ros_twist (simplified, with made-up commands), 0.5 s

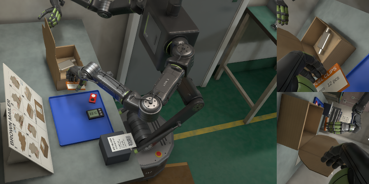R 552 -366 984, 79 44 -42, -49 87 0, 69, tips 15 5 124, 21 89 126, 4 88 125, -12 89 122, -28 91 109. L 481 55 930, 26 -2 -97, 6 100 0, 45, tips 15 -18 124, 21 -77 124, 4 -78 127, -12 -72 122, -28 -74 109. Base. Camera 776 1087 2112, -36 -58 -73, -92 34 19

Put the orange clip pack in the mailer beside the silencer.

right_twist: {linear: {x: 0.000, y: 0.000, z: 0.000}, angular: {x: 0.00, y: 0.00, z: 0.00}}
right_gripper: {position: 0.069}
right_thumb: {thumb_x: 0.000, thumb_y: 0.000, thumb_z: 0.000}
right_index: {index_x: 0.000, index_y: 0.000, index_z: 0.000}
right_middle: {middle_x: 0.000, middle_y: 0.000, middle_z: 0.000}
right_ring: {ring_x: 0.000, ring_y: 0.000, ring_z: 0.000}
right_little: {little_x: 0.000, little_y: 0.000, little_z: 0.000}
left_twist: {linear: {x: 0.007, y: -0.230, z: -0.023}, angular: {x: 0.01, y: 0.01, z: 0.20}}
left_gripper: {position: 0.030}
left_thumb: {thumb_x: 0.000, thumb_y: 0.003, thumb_z: 0.000}
left_index: {index_x: 0.000, index_y: 0.003, index_z: 0.000}
left_middle: {middle_x: 0.000, middle_y: 0.000, middle_z: 0.000}
left_ring: {ring_x: 0.000, ring_y: 0.000, ring_z: 0.000}
left_little: {little_x: 0.000, little_y: 0.000, little_z: 0.000}
cmd_vel: {linear: {x: 0.000, y: 0.000}, angular: {z: 0.000}}
